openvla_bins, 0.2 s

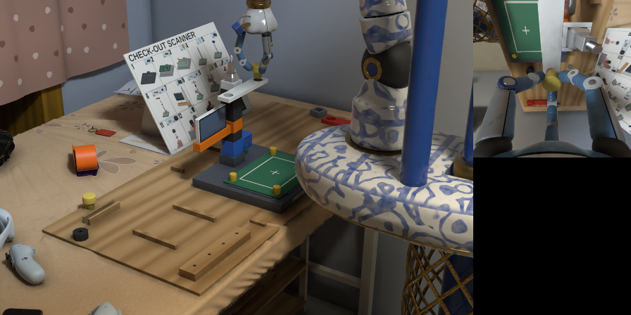R 52 -228 1799, 0 90 44, -43 -40 81, 26, tips 0 -21 146, 18 10 146, -18 10 146. Base. Camera 829, -1 -91 -42

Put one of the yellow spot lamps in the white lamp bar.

128 130 129 129 128 128 19 128 128 128 128 128 128 128 128 128 128 128 128
